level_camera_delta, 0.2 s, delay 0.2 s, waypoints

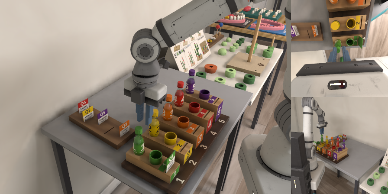R 3 461 599, 0 100 0, 83 0 -56, 18. Base. Camera 1417, 1 54 84, 100 -1 0

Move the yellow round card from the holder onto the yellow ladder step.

R407521586501497500500 B499500500
